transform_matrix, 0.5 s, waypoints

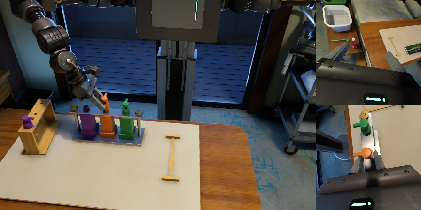R 481 -249 177, -5 54 -84, 100 9 0, 31. L 480 428 347, 69 -34 -64, -42 -91 3, 110. Base. Camera 1289 56 820, -79 -9 -61, -12 99 1
right matrix: -0.074 0.996 -0.050 0.481 0.837 0.089 0.540 -0.249 0.542 -0.002 -0.840 0.177; gripper: 0.031
left matrix: 0.586 -0.423 0.691 0.480 -0.250 -0.906 -0.342 0.428 0.771 0.028 -0.637 0.347; gripper: 0.110
base: 0.000 0.000 0.000

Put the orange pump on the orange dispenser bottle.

right matrix: -0.074 0.996 -0.050 0.480 0.837 0.089 0.540 -0.249 0.543 -0.002 -0.840 0.173; gripper: 0.021
